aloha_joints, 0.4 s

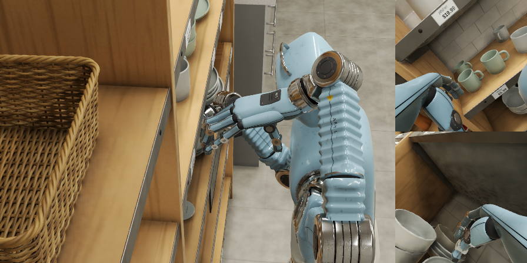R joints 10 13 22 135 67 -74 -27, 467 -136 142, 38 36 -85, 65 55 52, 27, tips 16 67 127, 25 110 127, 6 111 127, -11 111 122, -27 114 106. L joints 23 124 71 118 128 -106 65, 230 183 485, 0 0 -100, -100 0 0, 108, tips 16 -23 126, 25 -155 127, 7 -155 127, -11 -156 122, -28 -156 103. Torso joints 347. Camera 171 1166 1325, 12 -76 -63, -99 -13 -3
[0.404, 2.170, 1.235, 2.052, 2.242, -1.849, 1.136, 1.00, 0.016, -0.023, 0.126, 0.025, -0.155, 0.127, 0.007, -0.155, 0.127, -0.011, -0.156, 0.122, -0.028, -0.156, 0.103, 0.178, 0.232, 0.388, 2.360, 1.166, -1.299, -0.470, 0.25, 0.016, 0.067, 0.127, 0.025, 0.110, 0.127, 0.006, 0.111, 0.127, -0.011, 0.111, 0.122, -0.027, 0.114, 0.106, 0.347]

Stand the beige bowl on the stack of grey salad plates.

[0.404, 2.170, 1.235, 2.050, 2.243, -1.850, 1.135, 1.00, 0.016, -0.023, 0.126, 0.025, -0.155, 0.127, 0.007, -0.155, 0.127, -0.011, -0.156, 0.122, -0.028, -0.156, 0.103, 0.370, 0.215, 0.084, 2.231, 0.726, -1.179, -0.255, 0.25, 0.016, 0.067, 0.127, 0.025, 0.111, 0.127, 0.006, 0.111, 0.127, -0.011, 0.111, 0.122, -0.027, 0.114, 0.106, 0.347]
